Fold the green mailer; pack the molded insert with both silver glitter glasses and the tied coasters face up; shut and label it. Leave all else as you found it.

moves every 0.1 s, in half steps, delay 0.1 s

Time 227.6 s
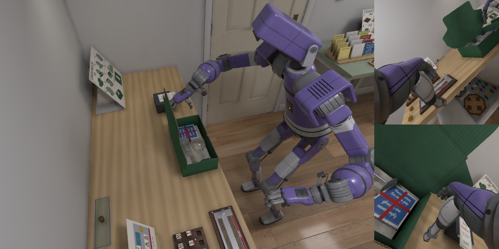C546 R482718496496599510404499472096t515488623i521606624m504606625r488607621e548684560 L577716354458591502591542495065t515493624i521413625m504413626r487412622e676702391

B502478500
B502483500
B501490500
hold
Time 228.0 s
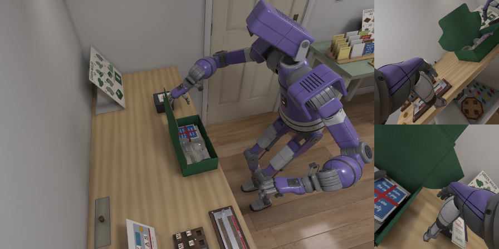C546 R479718505496599510404499472096t515488623i521606624m504606625r488607621e545684569 L574716363458591502591542495065t515493624i521413625m504413626r487412622e673702400

hold
hold
hold
hold
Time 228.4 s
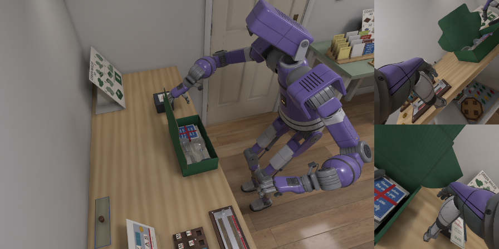C546 R479718505496599510404499472096t515488623i521606624m504606625r488607621e544684570 L574716363458591502591542496065t515493624i521413625m504413626r487412622e672702401

hold
hold
hold
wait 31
R493496504487506501500t500504501i500497501m500498500r500498500 L472496505512494501500t500499500i500502500m500501500r500501500
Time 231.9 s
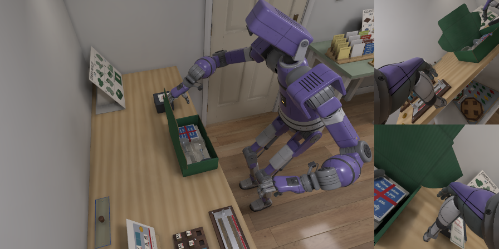C546 R479718505496599510404499472096t515488623i521606624m504606625r488607621e544684570 L573716364458591502591542495065t515493624i521413625m504413626r487412622e672702401

R487492509473512501500t500512501i500488501m500493500r500493500 L444492508526486503500t500494500i500507500m500507500r500507500
R483492510467516501500t500517501i500484501m500487500r500487500 L431490510530482504500t500488500i500512500m500512500r500512500
R483494510466516503500t500514500i500487500m500487500r500487500 L431490510530482504500t500497500i500502501m500501500r500506500
R485492510466516503500t500513500i500488500m500488500r500487500 L433490511530484504500t501486498i500508499m501503499r500505500
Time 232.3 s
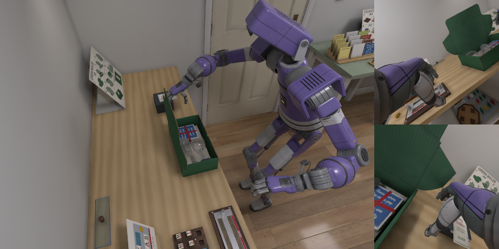C546 R476717506495600496402494479082t515499624i521594625m504599625r488599621e547684573 L564715366456589512590543509053t515487625i521420625m504419626r487419622e667704396

R485492508468516502500t500513500i500487500m500488500r500487500 L433490509529484506500t500498500i500504500m500504500r500503500
R485494508468516502500t500512500i500487500m500488500r500488500 L431490510529482506500t500497500m500505500
R485494508467516501500t500504500i500495500m500488500r500489500 L433490511532482504500t500499500i500501500m500501500
R485494510466516503500t500502500i500496500m500495500r500495500 L433490511532482504500t501484497i500508499m500503499
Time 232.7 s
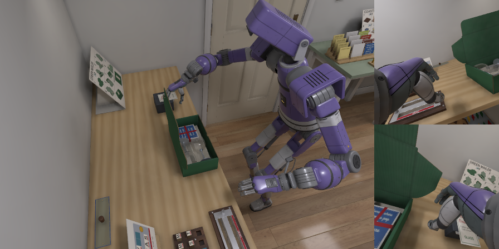C546 R473715507492596473401490493050t515515624i521578625m504583625r488582621e552686577 L550713368452584525586541529041t515481624i521426625m504424626r487424622e657707392

R485494510468516504500t500502500m500495500r500496500 L433490511529482506500t500501500i501500500m500502500
R485494508468516502500t500499500i500499500m500500501 L433492511529484506500
R485494508467516501500t501506500i500496500m500497500 L433492511530484504500e435528510
R486494507467514501500t500501500i500500501m500499500 L435492512530482504500i500498500
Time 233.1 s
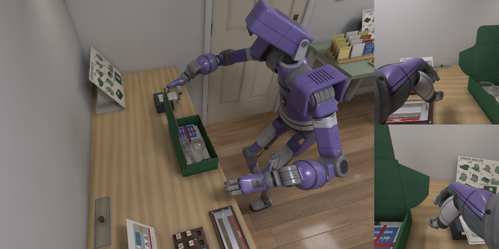C546 R470714508486587452401488508042t515518624i521574625m504576625r488575621e556688580 L535710371445575538580535548036t515477624i521427625m504426625r487425622e645711390

R485496508468516504500t500505500i500497500m500497500 L434492513530482504500
R485496508468516504500t500499500i500502500m500499500e520514503 L434492513530484504500
R486496507468516502500t500499500m500500499 L433492511530482504500
R486494507468516502500i500502500m500501500 L435492512530482504500
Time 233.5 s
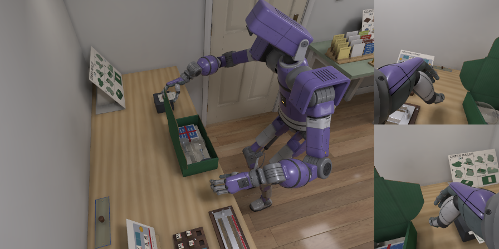C546 R466712509478572435403490521037t515521624i521572625m504573626r488575621e561691581 L521708374438564546573524564040t515481624i521426625m504426625r487425622e631716393

R486496507467516501500 L432492513530482504500
R486496507467516501500 L432492513529484506500
R486496505468516502500 L434492515528484505500
R487498494474512503500 L441496519522486502500
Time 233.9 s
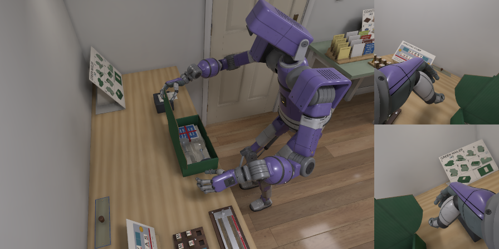C546 R463710510469555422406496534040t515519624i521574625m504575625r488575621e564697579 L506706377431551551564510576040t515481624i521425625m504426625r487425622e616718399

R488500484481510503500 L446496523518488501500
R487498470489506501500 L455498527510494501500
R488498460494504500500t500503500i500497500m500497500r500498500 L463498531504496501500t500497500i500502500m500503500r500503500
R497498456t500505500i500495500m500495500r500495500 L474500536t500495500i500504500m500505500r500505500
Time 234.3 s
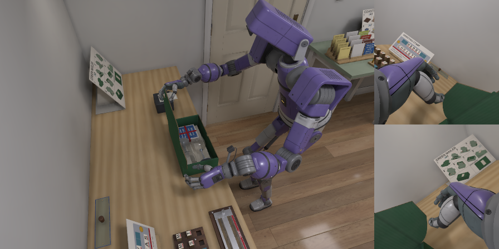C546 R460709508463543418409499541040t515519624i521574625m504575625r488575621e565703572 L496705381426543552558500582040t515481624i521425625m504426625r487425622e605719406

R505500458i500495500m500495500 L484500537i500504500m500505500r500505500e493504517
R510500463t500504500i500495500m500495500r500495500 L491500535t500496500i500504500m500505500r500505500e504502501
R510500470t500503500i500495500m500495500r500495500 L492500529t500496500i500504500m500505500r500505500e504502501
R506500477t500504500i500495500m500494500r500495500 L494500523i500504500m500505500r500505500
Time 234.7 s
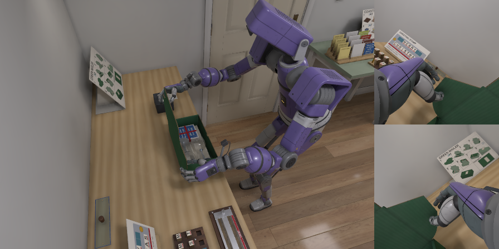C546 R460709498462542418409500542030t515524624i521569625m504569626r488570621e564708565 L490705389425542551557500582030t515476624i521430625m504432625r487431622e603720409

R504500485t500504500i500494500m500494500r500495500 L495500517t500496500i500504500m500505500r500505500
R502500492t500504500i500494500m500494500r500495500 L497500510t500496500i500504500m500505500r500505500
Rt500504500i500494500m500494500r500495500 Lt500496500i500504500m500505500r500505500
Rt500504500i500494500m500494500r500495500 Lt500496500i500504500m500506500r500505500
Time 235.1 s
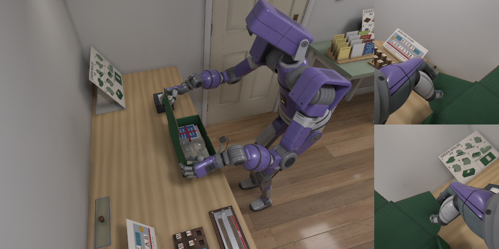C546 R461709495462542418409500542018t515529624i521561626m504562626r488563621e564710562 L489705393425542551557500582020t515472624i521435625m504438626r487437622e602720411

Rt500504500i500494500m500494499r500495500 Lt500496500i500504500m500506500r500505500
Rt500504500i500494500m500500499r500495500 Lt500501500i500504500m500506500r500506500
Rt500504500i500494499r500501500 Lt500501500i500505500m500506500r500500499
Rt500506498i500495498m500497499r500499500 Li500505500
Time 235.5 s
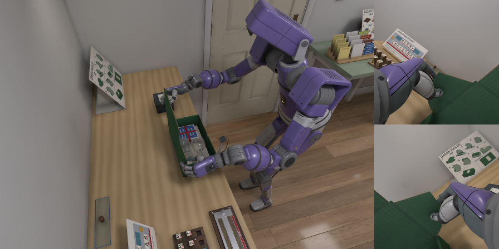C546 R461709495462542418409500542009t515533624i521556626m504556626r488558622e564710562 L489705393426542551557500582012t515469625i521439625m504444626r487441622e602720411

Rt502520493i499488495m500492498r500498499 Li500505500
Rt504532485i498483491m501489496r500496498 Li500505500
Rt505534483i498483491m501490495r500495498 Li500505500
Rt504534483i497485493 Lt501487497i499505498m500505498r500501500
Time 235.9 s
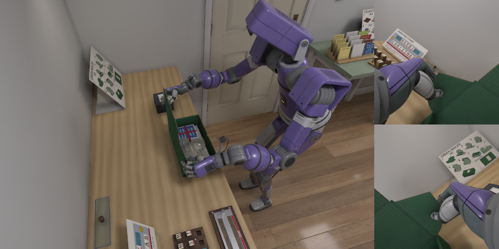C546 R462709495462542417409500542001t515535624i523549624m504553624r488556621e564710562 L489705393425542551557500582008t515470625i521446626m504448626r487441621e602720411

Ri494487494m500491496 Lt502475492i499510495m501508496r501502499
Lt502476491i499509494m501508495
Rt506532484i499485493r501496499 Lt503477491i499508496m501510495r500502499
R503502503500504500500t505526488i499488494m501493496r501497499 L504500499500498500500t502480492i499507497r500501500
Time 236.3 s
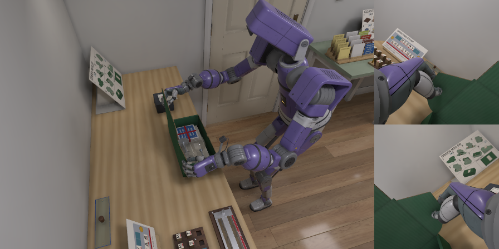C546 R462709494463542417409500541000t514537623i520549624m504553624r487556621e564709562 L489705393426542552557500582000t515465624i521451623m504449626r488442621e602720411

R512502503500508500500t504522491i499491496m501494497 L512502501500492500500t502482493i500507497e513506506
R522502504500514500500t504519493i500493497m500495498 L523502508500486500500t502483493i500506497e523512514
R533502501500520500500t504517494i501494498m500496498r501498499 L531502517500480500500t502485495i500504498m501509495e531516525
R543500495500524500500t503515495i500496499m500496498 L534502526500476500500t502487495i499502499e531518537
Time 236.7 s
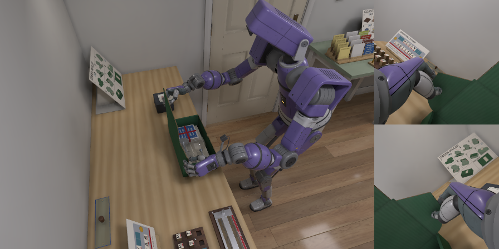C546 R464709495459542419411500545000t515536623i520549624m504553625r487556621e567712561 L491705394423542548553500585000t515465624i521451623m504449626r488441621e605721412

R547500486500528500500t503514495 L534502536500474500500t502488496m501508495e526518548
R547500478500528500500t502512496r500497499 L529500545502474501500t501489496i500502499e519518559
R548500467498528501500t502510496 L523500552502472501500t501491497e514514570
R544500460498528501500t502509497i500494497e543530418 L518502557501472502500i500502499e509510573
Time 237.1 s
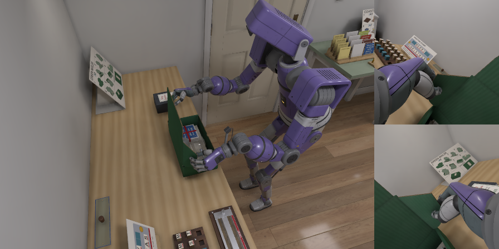C546 R471710494446543427420499559000t515538623i521551625m504554625r488557621e577721549 L497705398417543535539501592000t515464623i520450623m504449626r488442621e611725421

R539502457498528501500r500500501e529518431 L512502555499472502500t501492497m500506497e506506570
R532504457499526504500t501508497r500501500e518512449 L506504553499476504500t500492498m500505498e503504559
R525506459499520504500m500498499e510506463 L504506549501480504500e504500540
R523510469497512505500r500499500e509504484 L506512539500488506500e514502516
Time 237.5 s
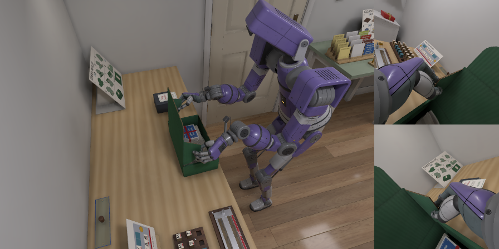C546 R479710487430541441435499576000t517538623i521553625m504551624r488555621e584726535 L501706409410541515517501598000t516464623i521449624m504451624r488443621e613727435

R522516481496504507500i499493497r500500501e514502508 L513518530500496508500t499492497e529504491
R523524492497498510500t499508497i499492497e519502528 L519526524497502510500e542506474
R523528498497496510500r500499500e524500535 L523530516497504510500i500505499e549504465
R522532502497496510500e529500531 L524536513499504510500t499493498m501509496e552502462
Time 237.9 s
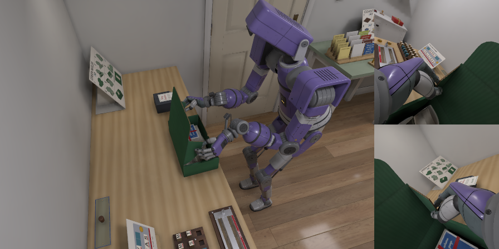C546 R483713484424536446441497580001t517538623i521555626m504553624r488555622e587726536 L504708413407536508510504599003t516464623i521445625m504448626r488443621e618727435

R520534503497496510500e534502521 L523538508499504510500e547500463
R518536503497496510500e533502517 L521540506498504508500i499507497e543498464
R514536504498496508500 L517538505498506508500e537496462
R510532503498496508500 L511534505498506508500e528494464
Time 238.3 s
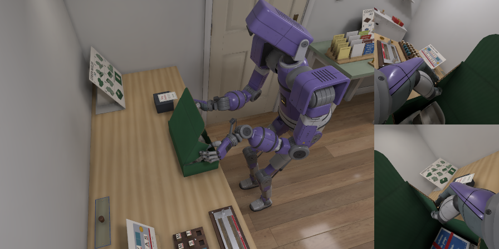C546 R487718486422528444441494580001t516538623i521555626m504552624r488554621e593726541 L509714414404528507510507599002t515464623i521446625m505448626r488443621e628727428

R506526500498496506500i499490497r500499500 L509530506498504506500e519494474
R503518497 L503522505e510496486
R501512496500498500500 Le504498493
L499510504
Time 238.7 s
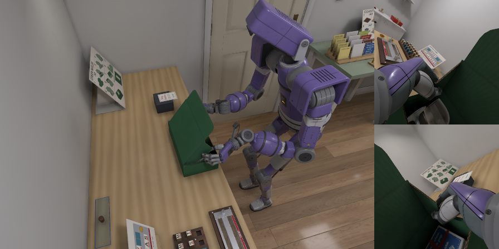C546 R489722487421524443440492580001t516537623i521554626m504552624r488553621e597726542 L511719415403523508511509599002t516464623i521446625m505449626r488443621e632726423

hold
hold
Rt502517494i499485494m500496498r500498499 L499504502500502500500t499497499i500503499m500504498
Rt503528487i498479489m501493496r500497498 L500500500500500500500t499500500i500501500m500501500
R502510494t503530485i498478488 L504500501t500501500i500499500m500499500r500499500
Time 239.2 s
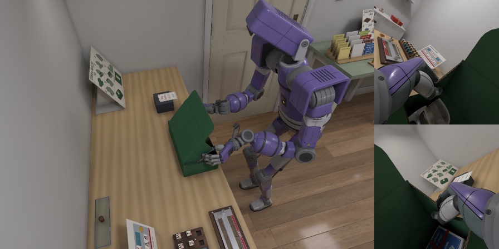C546 R489722487421523443440491580000t516538623i522554626m504551624r488553621e597726542 L512719414403523508511509599002t516464623i521446625m505448626r488443621e633726423

L512502501t500502500i500498500m500498500r500498500
R502510492i498478489m500492496 L528504503t500503500i500498499m500498499r500497500
Rt502528486 L543502501t500503500i500498499m500498499r500496500
L556502490t500509501i500490500m500490500r500491501e558488484
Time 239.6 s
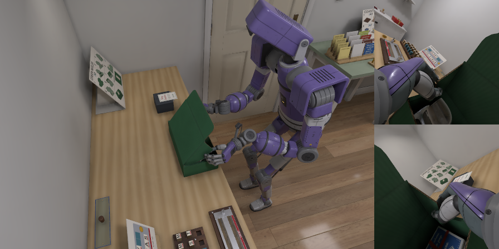C546 R489722487421523444441491580000t516539623i520554625m505552624r488552620e597726542 L516719415403523508511509599008t516467623i521443625m505445627r488440621e635726423

L557500474500502500500t500503501i500495501m500490499r500497501
L532488467498512491500t499507501i500492501m500489499r500494500
L504472470499522481500t499510500i500491500m500489499r500491500
L488464474498528477500t500516500i500486500m500486500r500489500
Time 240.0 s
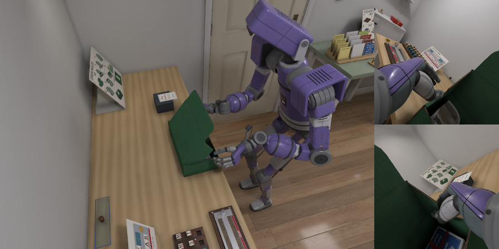C546 R489722487421523444441491580000t516539623i520554625m505552624r488552620e597726542 L525718411404526512514509599022t516472624i521436625m505435625r488435621e646723416

L486466474496530476500t500518500i500483500m499484500r500486501
L486466474496530476500i500487500m499488500r500487500e473430370
L486466474497530474500t500505500e469418376
L486466476497530474500e467412390
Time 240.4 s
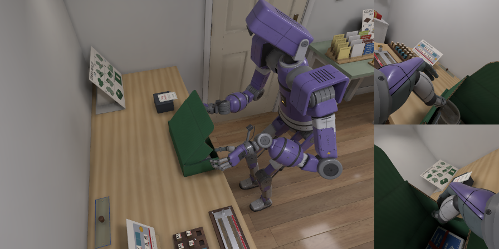C546 R489722487421523444441491580000t516539623i520554625m505552624r488552620e597726542 L523711406416543532538506592061t515492625i521416625m504416625r488416622e642712391

L485466477496528476500e468408402
L486462484489524480500
L484462491482522483500
L481460501475518487500
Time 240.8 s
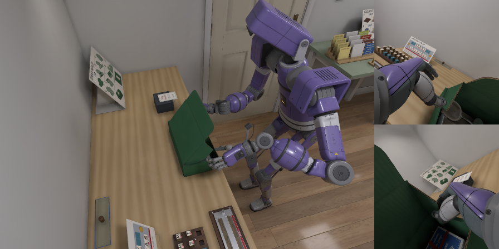C546 R489722487421523444441491580000t516539623i520554625m505552624r488552620e597726542 L520704402431558543556505583062t515492625i521415625m504415625r488414621e635695372

L480458507469516492500
L480458513466514495500
L480460513464514496500
Rt503527487i499477488m500491495r500499500 L478460513464514496500
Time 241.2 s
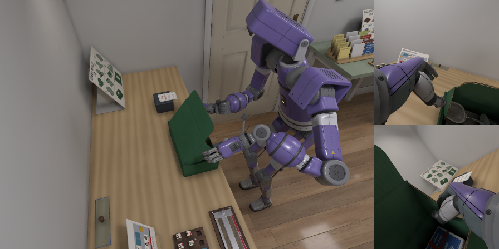C546 R489722487420523444441491580000t516539623i520554625m505552624r488552620e597726542 L517696404439571536565519574062t515492625i521415625m504415625r488414621e625688367

L478458513464514495500
L477458515466512495500
L479462515466512495500
L479462515466514497500
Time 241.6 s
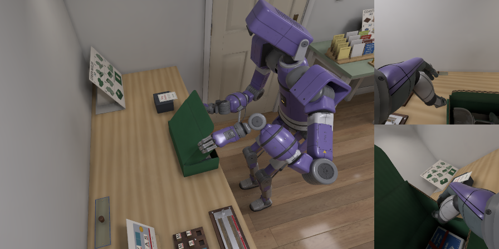C546 R489722487421523444441491580000t516539623i520554625m504552624r488551620e597726542 L512687407444580521572534560062t515492625i521415625m504415625r488414621e614686367

L480464513468512496500
L487476509480508497500
hold
hold
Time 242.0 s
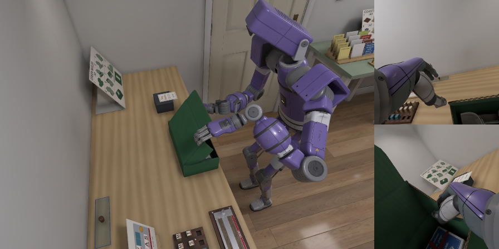C546 R489722487421523444441491580000t516539623i520554625m504552624r488551620e597726542 L509681409448585510577542547062t515492625i521415625m504415625r488414621e604684368

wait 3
L499500498
hold
L499502498
hold
hold
L490488522488504499500e467494508
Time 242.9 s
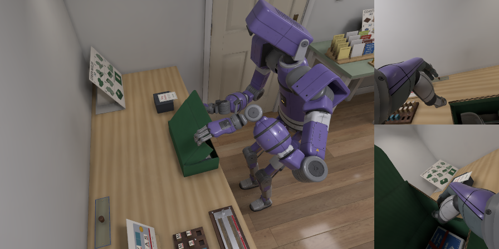C546 R489722487421523444441491580000t516539623i520554625m503552624r488551620e597726542 L509682408447584510577542547062t515492625i521415625m504415625r488414621e604684368

L479476548478508496500e430492523
L471474577477508494500e401496544
L471480594479506494500e393500560
L470482604481506495500e392494572
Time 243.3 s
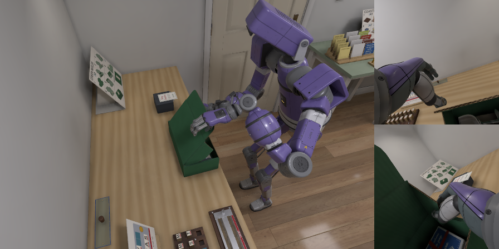C546 R489722487421523444441491580000t516539623i520554625m503552624r488551620e597726542 L506678417449586503580546539062t515492625i521415625m504415625r488414621e592683372

Rt502527487i498476488 L472484606483506493500e396486578
L473484602485506494500
L473486600485506496500
L475492593486506496500
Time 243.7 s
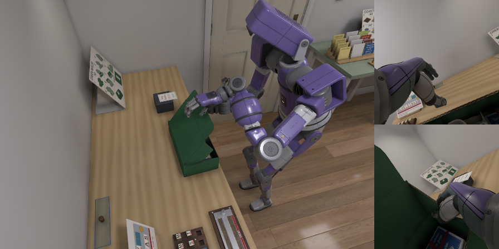C546 R489722487420523444441491580000t516539623i522554626m503552624r488551620e597726542 L500674439453588493583547530062t515492625i521415625m504415625r488414621e571680388

L482500582490504497500
L491510564494502498500e468490549
L499518551
L508522539499502502500
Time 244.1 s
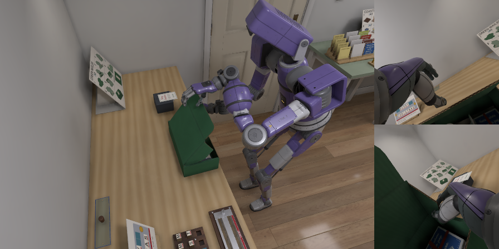C546 R489722487420523444441492580000t516539623i522554626m504551624r488551620e597726542 L497675458455588487585547523062t515492625i521415625m504415625r488414621e560677403

L518528532501500504500
L529534522500500506500
L533538515498500508500
L533546509498500506500t502506500
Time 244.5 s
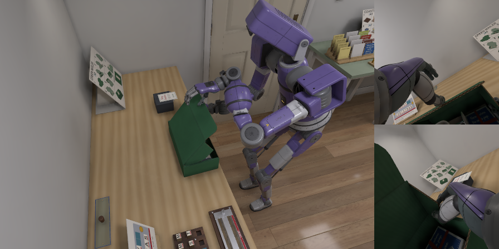C546 R489722487421523444441492580000t515539623i522553626m503551623r489551620e597726542 L501680464451586487583550523056t513485624i521415625m504415625r488414621e559681408

L527554507499500504500t502510500
L515558504t503513500e519526491
L504560501499502498500t503516500
L492560498499500496500t503519500
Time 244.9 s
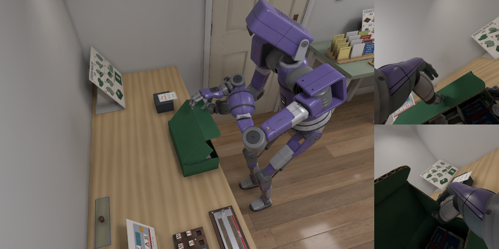C546 R489722487420523444441491580000t515539623i522553626m503551623r489551620e597726542 L505689465449585486582553523052t514482624i521415625m504415625r488414621e562686407

L481560493502500494500t503519500
L470554488502500494500t501514500
L464546486501500496500
L462538488501500496500t499502500e504502493
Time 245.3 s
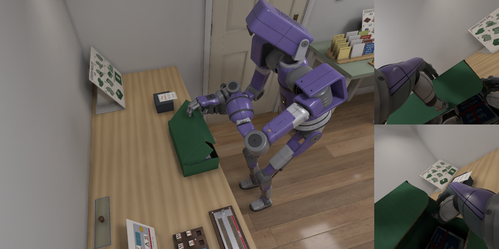C546 R489722487420523444441492580000t515539623i522553626m504551623r489551620e597726542 L502698464452587487584550523070t517500624i521415625m504415625r488414621e565690405

L464532486t499499500
L482522491501500496500t499496500
L499514496502500494500t499494500
Lt499494500
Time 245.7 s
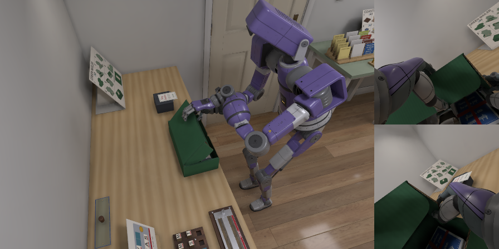C546 R489722487420523444441492580000t516539623i522553626m504551623r489551620e597726542 L497705463455589488586546523070t516499624i521415625m504415625r488414621e566690405

Rt503527487i497475487m501492496 Lt499494500
Lt499494501
Lt499494501
R502508492501496498500t502520491i498481491m501494497 Lt498493501
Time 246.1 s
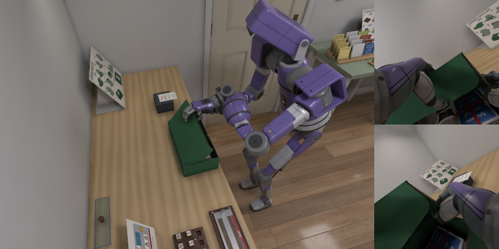C546 R489722487421523444441492580000t516539623i521553625m504551624r488551620e597726542 L497705463456589488586545523066t516496624i521415625m504415625r488414621e566691405

R501502496501498498500t501507498i500493498m500498499 Lt498493500
R500494500500500500500t500499500i500501500m500501500r500501500 Lt498493500
R506494502t499499500i499501500r500502500 Lt498494500
R514498504t499498500i499502500m500502500r500503500
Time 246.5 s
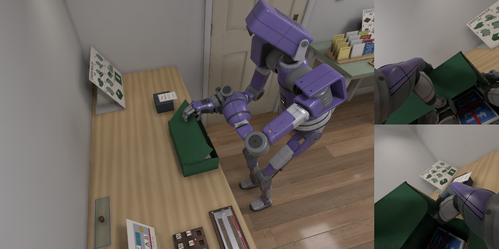C546 R489721488420523444442491581002t516537623i522555626m503553624r488551620e597727541 L497705463456589488586545523061t516491624i521415625m504415625r488414621e566691405

R526502511i500501499m500502499r500503500 L499502498500500500500
R536502520t500494500i500507499m500507500r500508501 L499506498
R542502538t500492501i500509499m500510501r500510501 L504522499501500498500t498499500
R539500554m500509502r499509501e543482555 L511540499
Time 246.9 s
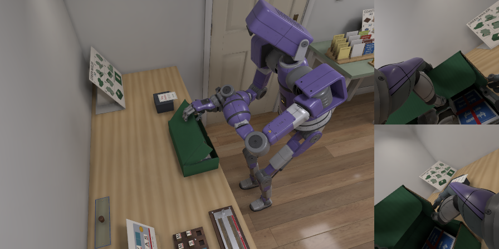C546 R495721491421523444441492580011t516533623i522560625m503558624r488558621e602726544 L497705463456589488586545523059t515489625i521414625m504415625r488414621e566691405

R534492567t499497501e538476568 L514550502499498502500t498500500
R526482571502500501500t499497500i500502500m501503500r499504500e531470570 L516552502498498506500t498501500
R519476553514498504500t500495500i500505500m501506500r500506500e514472562 L516552502497500510500i500501500
R510476525528494505500t500495500r500506500e497476549 L515548500497500512500t499500500i500502500m501501500
